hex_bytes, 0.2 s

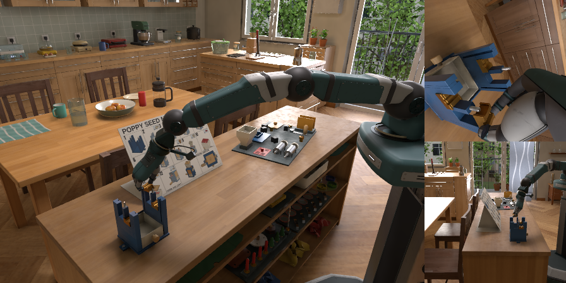R -206 513 793, -18 87 45, -69 21 -69, 9, tips 15 30 124, 15 63 126, 6 45 62. Base. Camera 1474, 0 42 91, 100 -1 0

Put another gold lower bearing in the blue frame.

80B80A814800800800FFF800800800800800800800800800800800800
